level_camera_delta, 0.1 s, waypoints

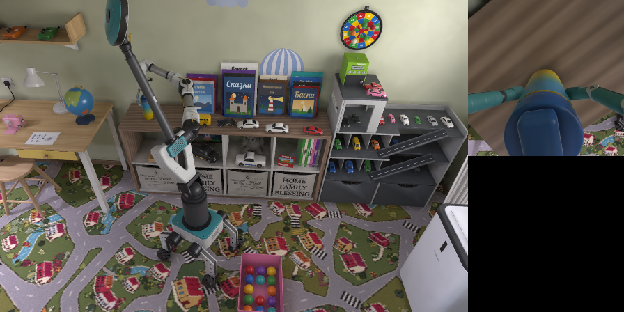R -663 1366 2126, 0 100 0, 35 0 -94, 59, tips 0 -37 198, 29 17 199, -33 18 199. Base. Camera 2213, 0 66 75, 100 0 0

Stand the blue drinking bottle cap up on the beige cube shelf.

R499499501501500500487t500499500i501500500m500499500 B500500499
